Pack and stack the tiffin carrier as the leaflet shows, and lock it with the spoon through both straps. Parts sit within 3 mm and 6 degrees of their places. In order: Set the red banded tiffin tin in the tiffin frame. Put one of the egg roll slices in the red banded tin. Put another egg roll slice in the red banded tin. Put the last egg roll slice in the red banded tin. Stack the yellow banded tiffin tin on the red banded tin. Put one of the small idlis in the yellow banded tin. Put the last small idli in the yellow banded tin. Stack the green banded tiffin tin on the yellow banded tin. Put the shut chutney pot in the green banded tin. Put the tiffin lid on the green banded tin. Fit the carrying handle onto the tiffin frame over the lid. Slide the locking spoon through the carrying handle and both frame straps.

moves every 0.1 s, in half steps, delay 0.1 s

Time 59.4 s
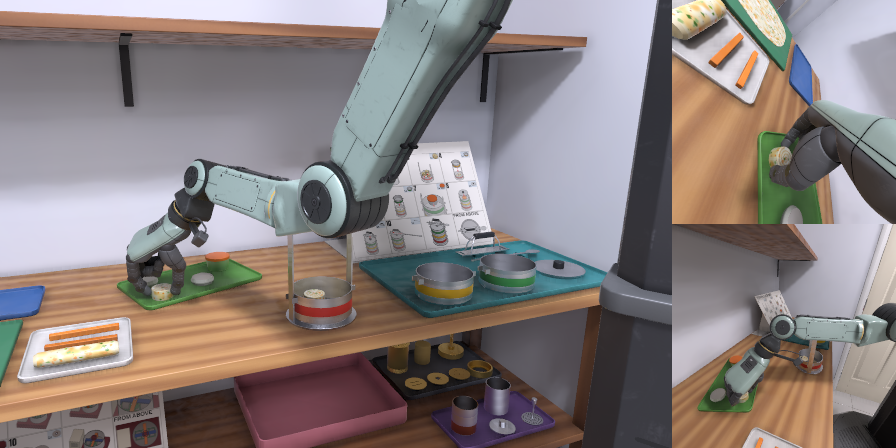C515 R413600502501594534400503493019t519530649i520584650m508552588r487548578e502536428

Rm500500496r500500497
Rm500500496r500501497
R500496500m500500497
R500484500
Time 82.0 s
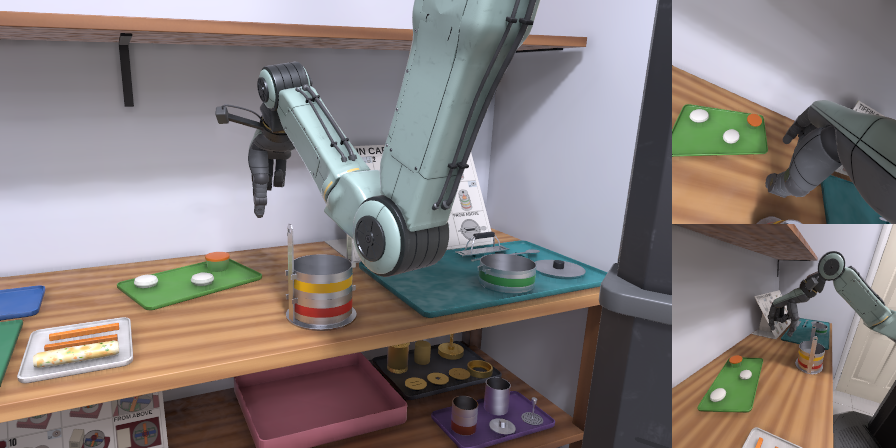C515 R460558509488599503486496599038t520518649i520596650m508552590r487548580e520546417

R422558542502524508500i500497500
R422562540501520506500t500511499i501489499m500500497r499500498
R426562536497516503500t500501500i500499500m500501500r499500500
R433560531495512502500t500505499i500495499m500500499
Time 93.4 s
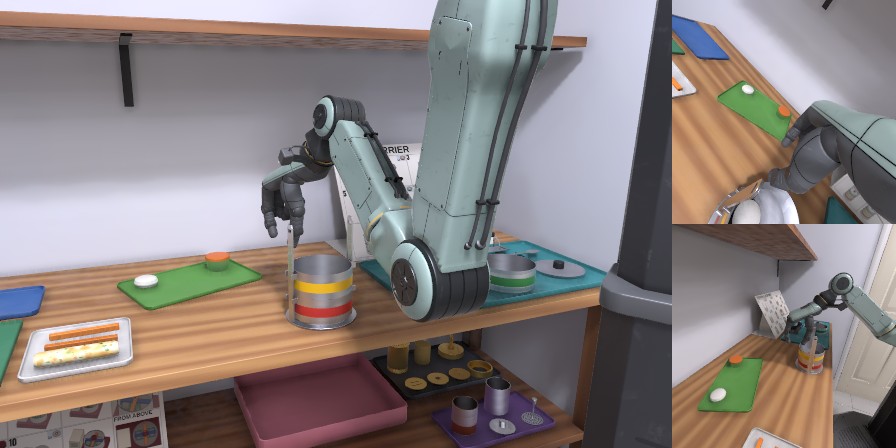C515 R472569499495600505435493575027t520524649i520588650m508553589r486548580e530556408

R406522539525474497500
R403530529525474502500
R404536522521474502500
R405538517518474501500
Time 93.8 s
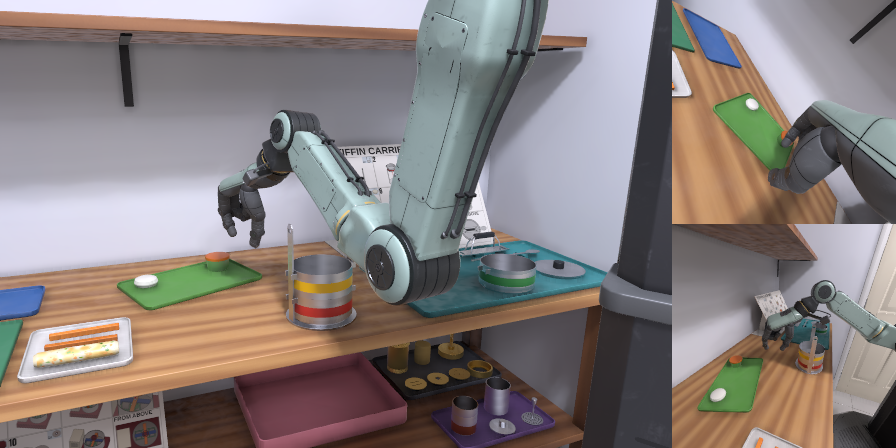C515 R454573508497598520422485561027t520525649i520588650m508553589r486548580e523554414

R402538516514476498500
R400534517513478494500
R399530520511480491500
R398526518510482489500
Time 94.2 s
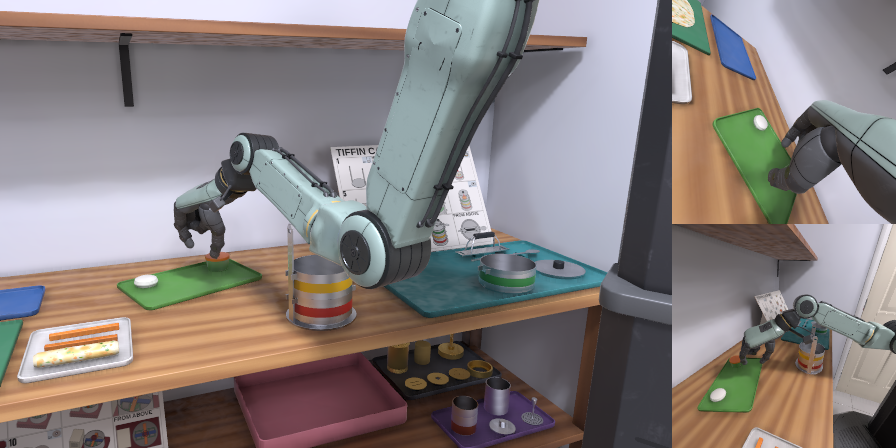C515 R432580512495595530412481543027t520525649i520588650m508553589r486548580e513550421

R399522515510484489500
R406520515508484490500
R424518511507486490500
R448512506506492495500
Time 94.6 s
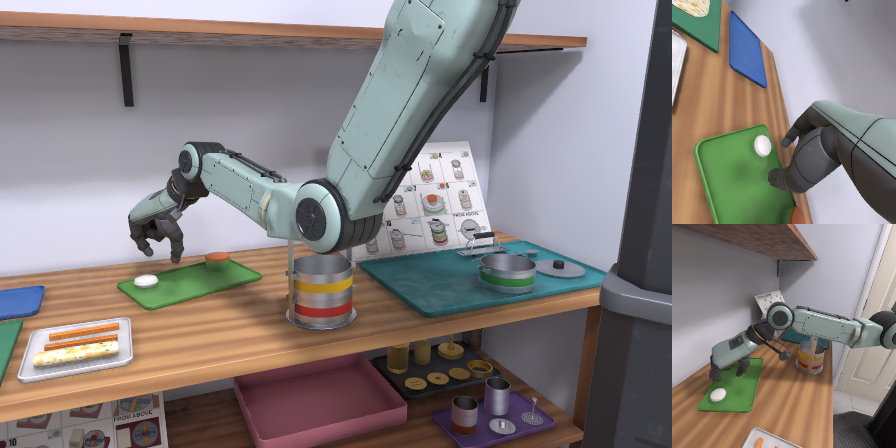C515 R407586517500593537405488528027t520525649i520588650m508553589r486548580e498541431

R470508503504496498500
R487504501502498499500
hold
R499502498
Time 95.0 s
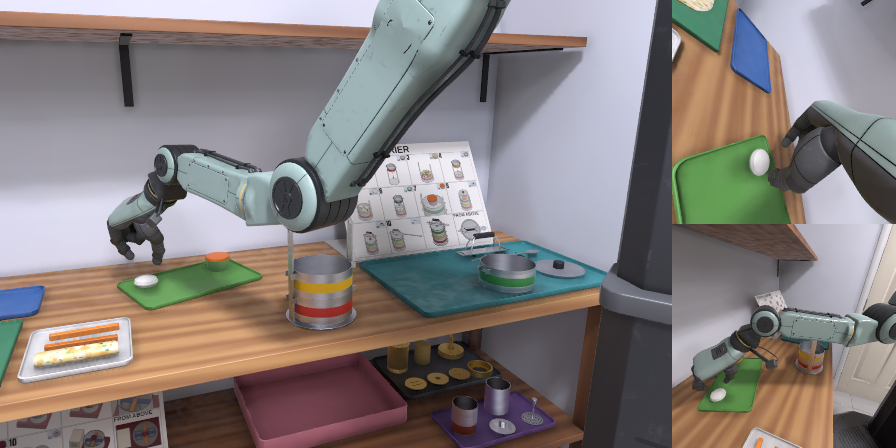C515 R399588518501592540403491524027t520525649i520588650m508553589r486548580e492536434

hold
hold
hold
hold
R500518500t500498500i500502500
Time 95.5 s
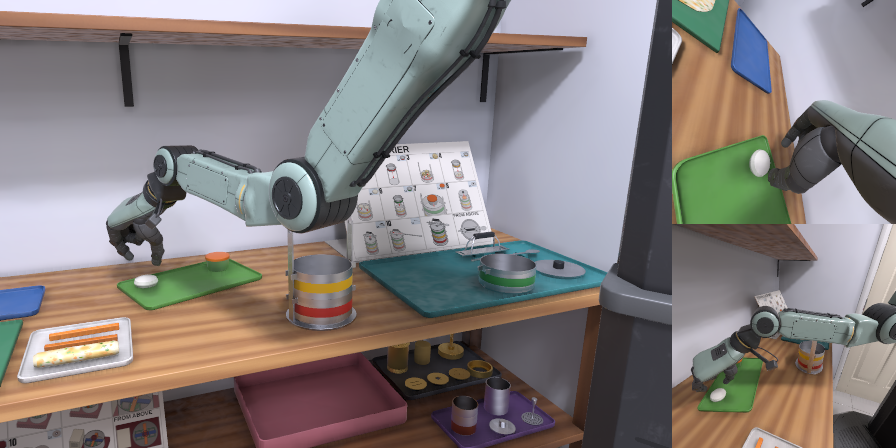C515 R399588518501592540403491523027t520525649i520588650m508553589r486548580e492536434

R500534500t500495500i500505500
R500542500
R501540502
R500534500
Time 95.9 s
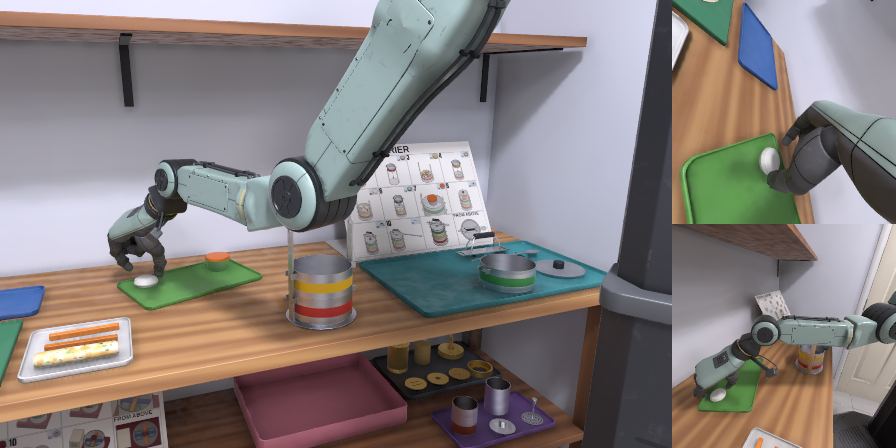C515 R399595518501592540403491524033t519520649i520592650m508553590r486548580e491536434

R500522500
R500510500
R500502500
hold
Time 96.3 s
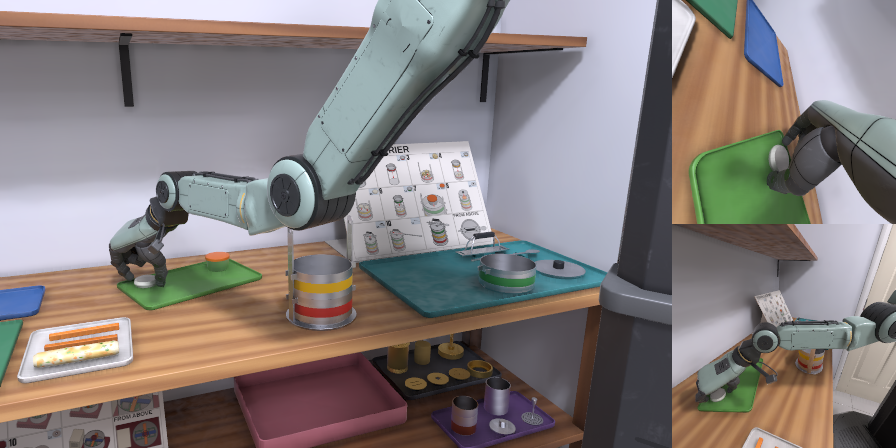C515 R399600518501592540403491524034t519520649i520592650m508553590r486548580e491536434

hold
Rt500506500i500495500
Rt500507500i500494500
Ri500494500
Rt500505500i500494500
Rt500502499i500496499
Rt500505499i500494499m500500497r500500497
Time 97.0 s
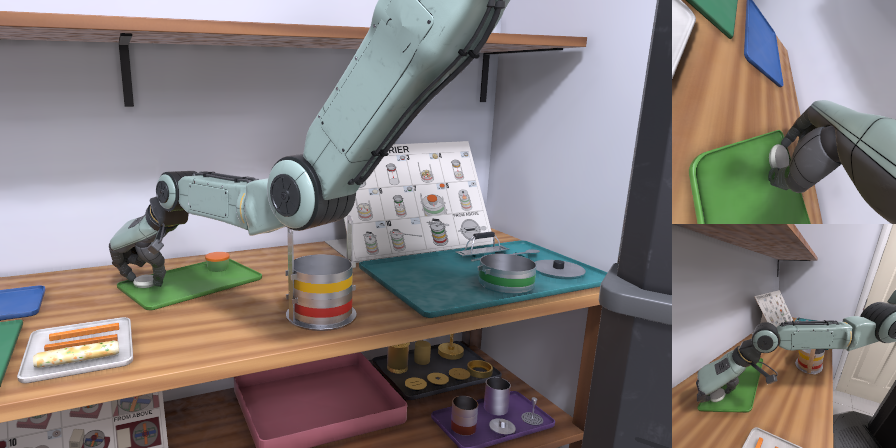C515 R399600518501592540403491523025t520526649i520587651m508553590r486548580e491536434

Rm500499496r500500496
Rt501507499i501494499
R500500500m500500496r500500497
Rt500506499m500500496r500500497
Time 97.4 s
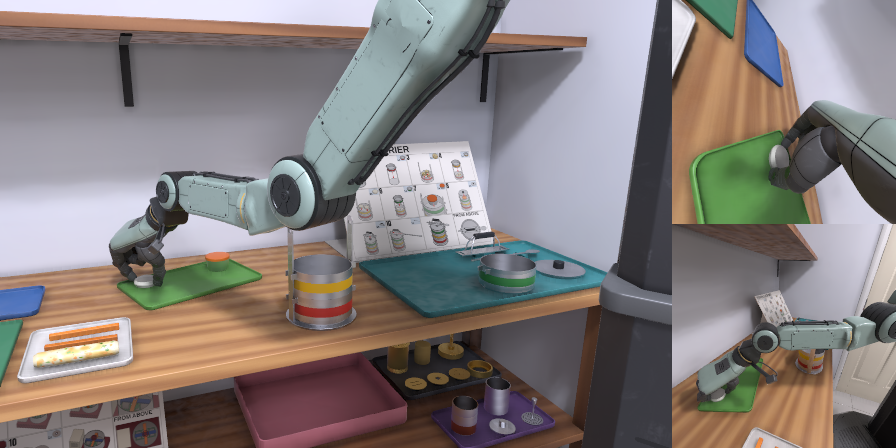C515 R399600518501592540403491523024t519526649i520585650m508552586r486548576e491536434

Rm500500496r500501497
R500490500
R500472500m500501498r500501498
R506462499
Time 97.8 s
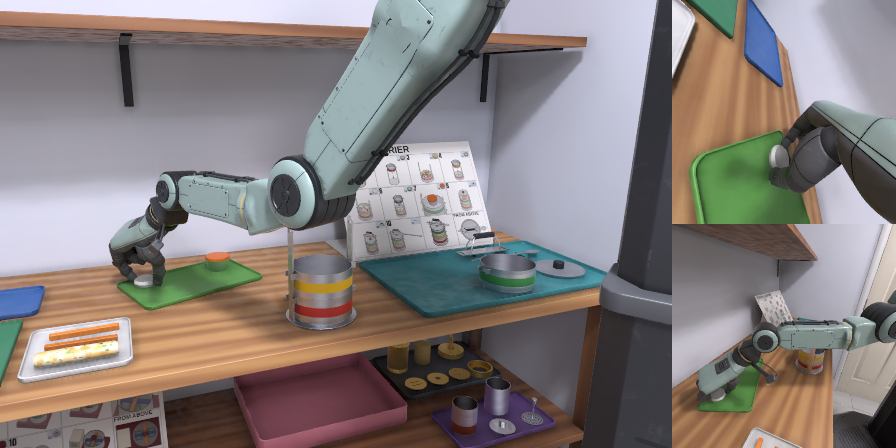C515 R399599518501592540403491523023t519526649i520585650m508552582r486549573e491536434

R521466497500504500500
R542470496500508500500
R566468494500514500500
R584466492500518500500
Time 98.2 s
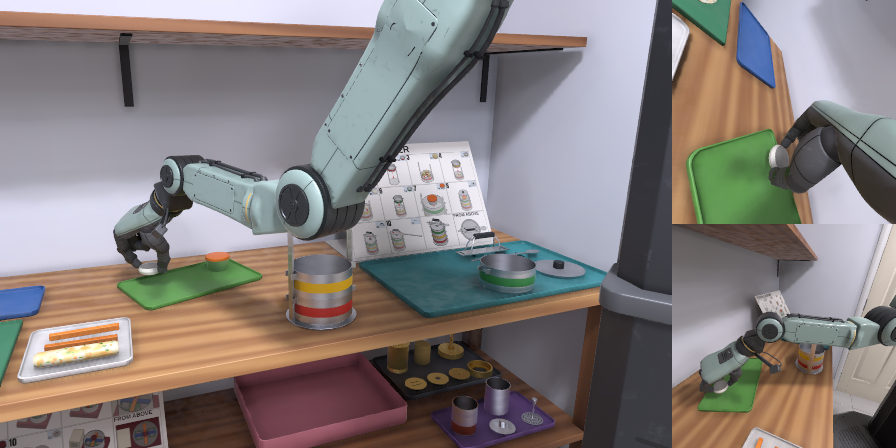C515 R404591517502592540404491526024t519527649i520585650m508553580r486550571e495539431

R593464488499520498500
R596462485499522498500
R595462483499524498500
R596462478499524498500
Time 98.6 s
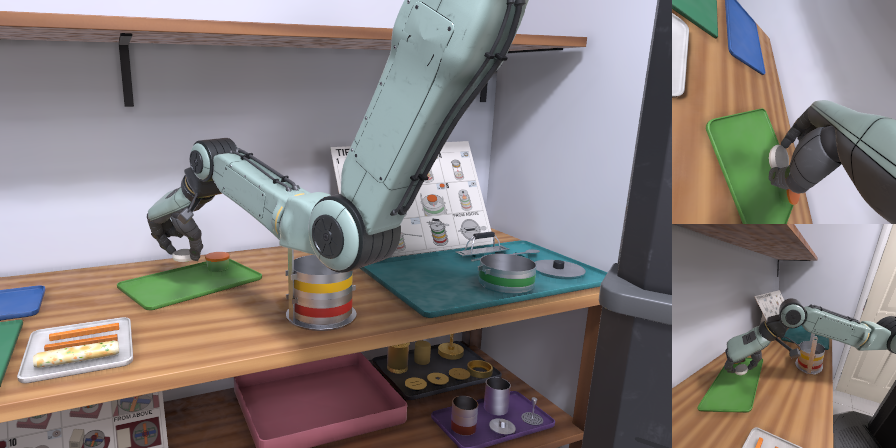C515 R423583515507592539409490540024t519527649i520585650m508553580r486550571e507548423

R595462476499526498500
R594462475501526497500
R590460472501526497500
R589460468499528498500
